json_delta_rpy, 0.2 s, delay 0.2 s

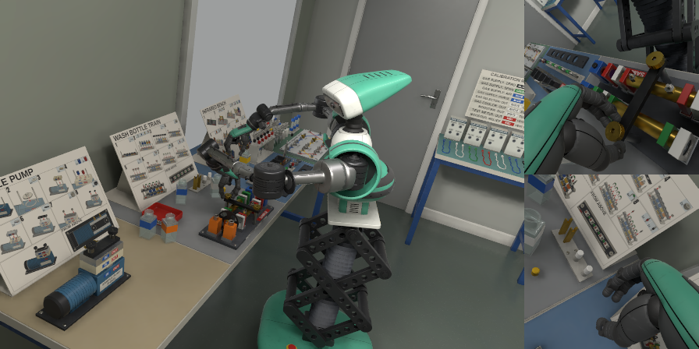R 500 -246 136, -1 -1 -100, 96 27 -1, 29, tips 15 25 124, 24 68 126, 6 69 125, -10 41 66, -21 39 60. L 459 86 95, 1 0 -100, 73 68 1, 25, tips 15 -28 124, 25 -68 126, 6 -68 125, -10 -42 57, -22 -41 52. Base. Camera 256 1543 882, 5 -91 -42, -98 -14 17

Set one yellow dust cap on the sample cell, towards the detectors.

{"left": {"position": {"x": -0.7, "y": 0.8, "z": 0.3}, "rotation": {"roll": 0.0, "pitch": 0.2, "yaw": 22.9}}}
